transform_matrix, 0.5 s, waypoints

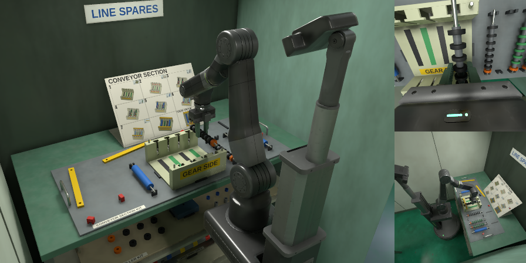R 473 -34 152, 0 -1 -100, 8 -100 1, 31. Base. Camera -639 606 873, 76 -42 -49, -48 -88 1
matrix: 0.997 0.082 0.002 0.473 0.082 -0.997 -0.009 -0.034 0.002 0.009 -1.000 0.152; gripper: 0.031
base: 0.000 0.000 0.000

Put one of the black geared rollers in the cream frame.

matrix: 0.997 0.083 0.001 0.469 0.083 -0.997 -0.002 0.026 0.001 0.002 -1.000 0.128; gripper: 0.000
